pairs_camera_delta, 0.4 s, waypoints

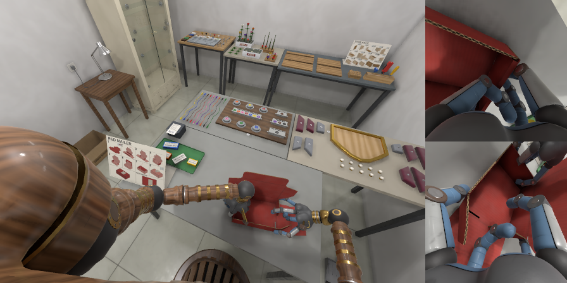R 360 417 923, -80 21 56, 24 -74 62, 164, tips 0 -84 178, 45 0 179, 3 99 180, 25 0 114. L 122 398 970, -10 62 77, -54 62 -57, 49, tips 0 18 181, -28 1 96, 3 -51 177, -28 0 179. Base. Camera 1030, 0 -65 -76

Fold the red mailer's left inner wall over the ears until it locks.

R: position x=+0 y=-1 z=+1 rotation rx=+0.0 ry=+0.1 rz=+0.1 grip=+10 thumb thumb_x=+0 thumb_y=-15 thumb_z=+0 index index_x=+0 index_y=+0 index_z=+0 middle middle_x=+0 middle_y=-5 middle_z=+3 ring ring_x=+0 ring_y=+0 ring_z=+1 | L: position x=-1 y=+9 z=+10 rotation rx=+0.2 ry=-0.1 rz=-0.4 grip=-3 thumb thumb_x=+0 thumb_y=-2 thumb_z=-1 index index_x=+2 index_y=-5 index_z=+11 middle middle_x=+0 middle_y=+0 middle_z=+0 ring ring_x=+0 ring_y=+0 ring_z=+0 | base forward=+0 left=+0 turn_left=+0.0
